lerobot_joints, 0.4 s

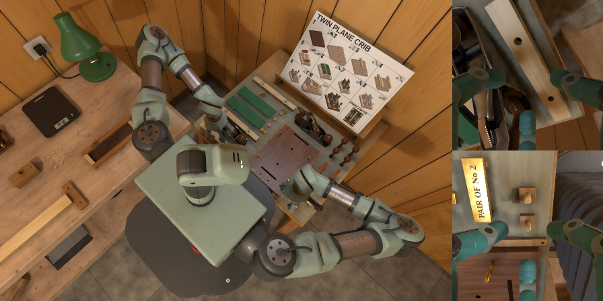R joints 78 40 -107 137 -144 97 102, 308 -157 61, -1 -1 -100, -86 51 0, 43, tips 0 -30 147, 26 15 147, -26 15 147. L joints 92 55 -126 143 -147 82 -108, 312 245 71, 9 0 -100, -100 -3 -9, 50, tips 0 33 147, 28 -17 147, -28 -17 147. Torso joints 429. Base. Camera -53 -159 1153, 28 27 -92, 70 -72 0
{"right_j1.pos": 77.7, "right_j2.pos": 39.9, "right_j3.pos": -106.7, "right_j4.pos": 137.3, "right_j5.pos": -144.1, "right_j6.pos": 97.4, "right_j7.pos": 101.6, "right_grip.pos": 30, "right_thumb_x.pos": 0.0, "right_thumb_y.pos": -29.8, "right_thumb_z.pos": 146.8, "right_index_x.pos": 25.7, "right_index_y.pos": 14.7, "right_index_z.pos": 146.6, "right_middle_x.pos": -25.7, "right_middle_y.pos": 14.7, "right_middle_z.pos": 146.6, "left_j1.pos": 92.3, "left_j2.pos": 54.9, "left_j3.pos": -125.6, "left_j4.pos": 142.7, "left_j5.pos": -146.7, "left_j6.pos": 82.2, "left_j7.pos": -107.5, "left_grip.pos": 35, "left_thumb_x.pos": 0.0, "left_thumb_y.pos": 33.2, "left_thumb_z.pos": 146.6, "left_index_x.pos": 28.3, "left_index_y.pos": -16.5, "left_index_z.pos": 146.7, "left_middle_x.pos": -28.3, "left_middle_y.pos": -16.5, "left_middle_z.pos": 146.7, "t1.pos": 428.8, "forward.pos": 0.0, "left.pos": 0.0, "turn_left.pos": 0.0}

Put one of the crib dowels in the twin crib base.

{"right_j1.pos": 77.7, "right_j2.pos": 39.9, "right_j3.pos": -106.7, "right_j4.pos": 137.3, "right_j5.pos": -144.0, "right_j6.pos": 97.4, "right_j7.pos": 101.6, "right_grip.pos": 31, "right_thumb_x.pos": 0.0, "right_thumb_y.pos": -29.8, "right_thumb_z.pos": 146.9, "right_index_x.pos": 25.8, "right_index_y.pos": 15.0, "right_index_z.pos": 147.0, "right_middle_x.pos": -25.8, "right_middle_y.pos": 15.0, "right_middle_z.pos": 147.0, "left_j1.pos": 91.2, "left_j2.pos": 56.2, "left_j3.pos": -127.2, "left_j4.pos": 142.8, "left_j5.pos": -151.0, "left_j6.pos": 81.7, "left_j7.pos": -108.3, "left_grip.pos": 35, "left_thumb_x.pos": 0.0, "left_thumb_y.pos": 33.4, "left_thumb_z.pos": 146.7, "left_index_x.pos": 28.5, "left_index_y.pos": -16.9, "left_index_z.pos": 146.2, "left_middle_x.pos": -28.4, "left_middle_y.pos": -16.9, "left_middle_z.pos": 146.2, "t1.pos": 428.8, "forward.pos": 0.0, "left.pos": 0.0, "turn_left.pos": 0.0}
